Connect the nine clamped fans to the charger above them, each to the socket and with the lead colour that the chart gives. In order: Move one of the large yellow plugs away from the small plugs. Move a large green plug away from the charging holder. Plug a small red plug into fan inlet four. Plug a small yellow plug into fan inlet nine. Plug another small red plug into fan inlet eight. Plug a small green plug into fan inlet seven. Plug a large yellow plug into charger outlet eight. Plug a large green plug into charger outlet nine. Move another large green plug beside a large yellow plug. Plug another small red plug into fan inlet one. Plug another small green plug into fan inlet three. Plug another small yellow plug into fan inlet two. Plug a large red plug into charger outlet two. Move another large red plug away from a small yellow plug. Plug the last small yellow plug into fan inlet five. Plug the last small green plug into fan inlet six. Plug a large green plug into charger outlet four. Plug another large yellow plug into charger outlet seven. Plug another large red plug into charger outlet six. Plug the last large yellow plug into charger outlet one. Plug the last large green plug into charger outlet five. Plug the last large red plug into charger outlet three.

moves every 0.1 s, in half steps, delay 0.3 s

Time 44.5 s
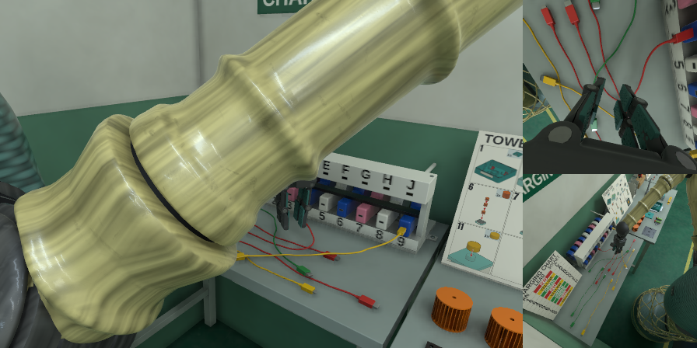C520 R511591429499600507593498538030e556470336

R418528522499460503500e476516574
R449530514499476503500e487518553
R476526505501490502500e495514530
R494516502e500508511
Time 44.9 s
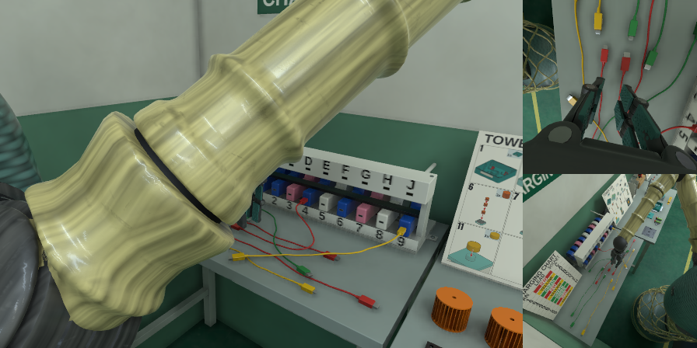C520 R489594435497600504572499569030e551470351

R498508501e501506504
R500502500500500500500
hold
hold
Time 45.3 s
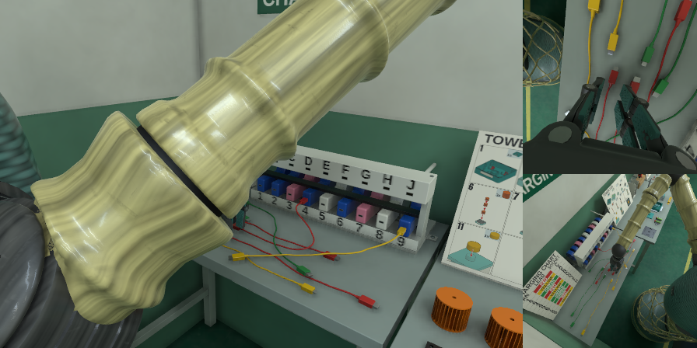C520 R483599437496600503564500577030e548473359

hold
R497510499500500500493
R497520497
R499522496503498501500
R500520500
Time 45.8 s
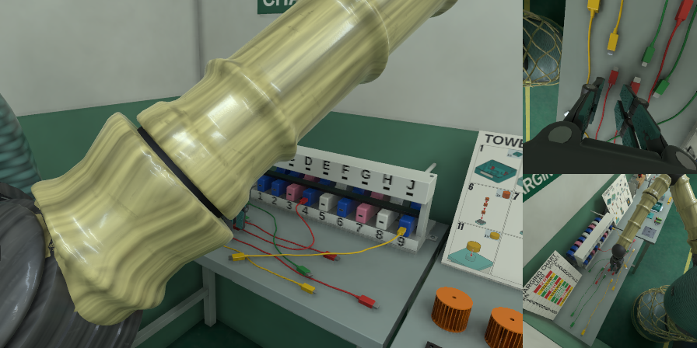C520 R483599437496600503564500577030e548473359

R500514500500500500500
R498508501
hold
R500502500
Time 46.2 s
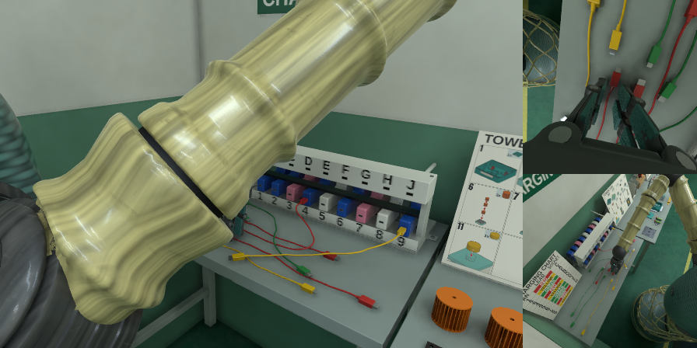C520 R482604436495600504563499577023e548474361

R500502500500500500486
hold
hold
hold
